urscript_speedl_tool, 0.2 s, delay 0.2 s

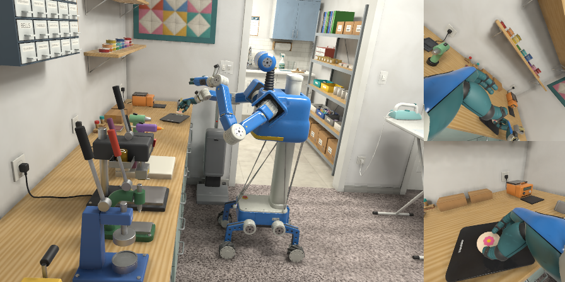R -193 611 2427, -49 71 -50, -71 0 70, 24, tips 15 20 124, 15 74 125, 6 44 66. L -68 313 2066, -18 4 98, 95 -24 18, 46, tips 15 -16 125, 21 -78 125, 4 -77 125. Base. Camera 688, 2 33 94, 100 -7 0

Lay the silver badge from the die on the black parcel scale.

speedl(in_tool([-0.029, 0.028, 0.076, 0.00, 0.00, 0.00]), a=5) # right
rq_move(230) # right
set_thumb([0.000, 0.000, 0.000]) # right
set_index([0.000, 0.000, 0.000]) # right
set_middle([0.000, 0.000, 0.000]) # right
speedl(in_tool([0.000, 0.000, 0.000, 0.00, 0.00, 0.00]), a=5) # left
rq_move(131) # left
set_thumb([0.000, 0.000, 0.000]) # left
set_index([0.000, 0.000, 0.000]) # left
set_middle([0.000, 0.000, 0.000]) # left
set_base([0.000, 0.000, 0.00])
